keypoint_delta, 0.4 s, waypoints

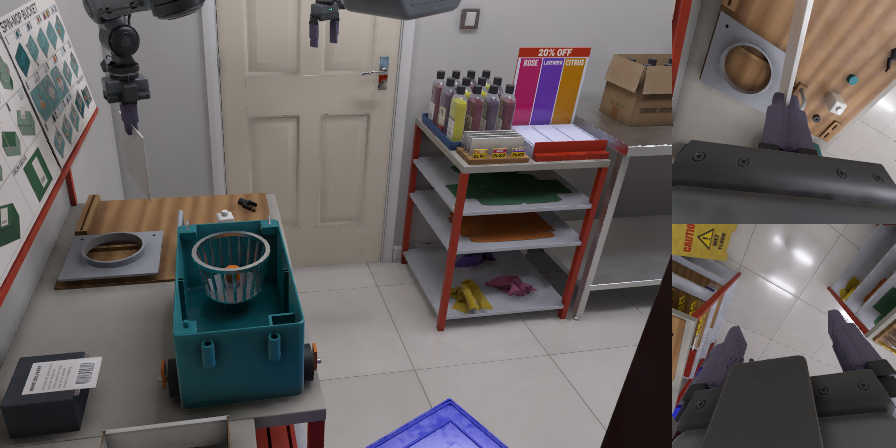R -25 407 2044, 0 100 0, 62 0 79, 94. L -469 484 1330, 0 100 1, 85 0 53, 3. Base. Camera 795, 2 48 88, 100 -4 0

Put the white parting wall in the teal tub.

R500500499500500501500500501 L500499499496501498504501502 B527451586
